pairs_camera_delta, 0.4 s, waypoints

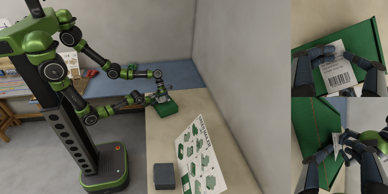R 92 16 1359, 78 -18 60, 22 -83 -52, 26, tips 0 -23 146, 12 20 147, -12 20 146. L 181 28 1384, 40 72 57, -6 64 -77, 17, tips 0 17 127, 12 -18 130, -12 -18 127. Base. Camera 992, -10 -77 -63

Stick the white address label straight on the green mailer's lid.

R: position x=-7 y=+5 z=-1 rotation rx=-0.2 ry=-0.4 rz=+0.2 grip=-1 thumb thumb_x=+0 thumb_y=+0 thumb_z=-1 index index_x=+0 index_y=+0 index_z=+0 middle middle_x=+0 middle_y=-1 middle_z=+0 | L: position x=-1 y=+8 z=+7 rotation rx=+0.0 ry=+0.0 rz=+0.1 grip=+3 thumb thumb_x=+0 thumb_y=+2 thumb_z=+2 index index_x=+0 index_y=+0 index_z=+0 middle middle_x=+0 middle_y=-1 middle_z=+3 | base forward=+0 left=+0 turn_left=+0.0
